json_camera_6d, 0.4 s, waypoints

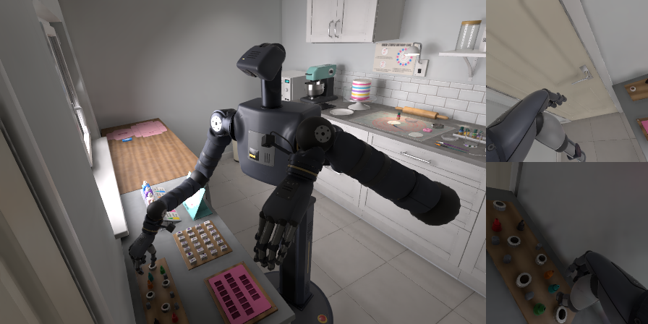R -367 403 1040, 7 90 43, -61 38 -69, 21, tips 15 22 125, 15 72 125, 6 43 74, -10 40 66, -21 39 60. L 71 158 549, 7 90 44, 67 -37 64, 96, tips 15 12 123, 21 -106 124, 4 -106 125, -13 -107 122, -28 -104 102. Base. Camera 860, -7 -90 -44
{"right": {"position": [-0.367, 0.403, 1.040], "rotation": [0.789, 0.214, -0.576, -0.610, 0.382, -0.694], "gripper": 0.021, "thumb": [0.015, 0.022, 0.125], "index": [0.015, 0.072, 0.125], "middle": [0.006, 0.043, 0.074], "ring": [-0.010, 0.040, 0.066], "little": [-0.021, 0.039, 0.060]}, "left": {"position": [0.071, 0.158, 0.549], "rotation": [-0.738, -0.246, 0.629, 0.672, -0.366, 0.644], "gripper": 0.096, "thumb": [0.015, 0.012, 0.123], "index": [0.021, -0.106, 0.124], "middle": [0.004, -0.106, 0.125], "ring": [-0.013, -0.107, 0.122], "little": [-0.028, -0.104, 0.102]}, "base": [0.000, 0.000, 0.000]}

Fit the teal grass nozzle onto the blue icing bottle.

{"right": {"position": [-0.365, 0.430, 1.052], "rotation": [0.780, 0.225, -0.584, -0.622, 0.379, -0.685], "gripper": 0.008, "thumb": [0.015, 0.032, 0.125], "index": [0.015, 0.064, 0.126], "middle": [0.006, 0.043, 0.075], "ring": [-0.010, 0.040, 0.066], "little": [-0.022, 0.039, 0.059]}, "left": {"position": [0.071, 0.158, 0.548], "rotation": [-0.738, -0.246, 0.629, 0.671, -0.366, 0.644], "gripper": 0.096, "thumb": [0.015, 0.012, 0.123], "index": [0.021, -0.106, 0.124], "middle": [0.004, -0.106, 0.125], "ring": [-0.013, -0.107, 0.122], "little": [-0.028, -0.104, 0.102]}, "base": [0.000, 0.000, -0.001]}
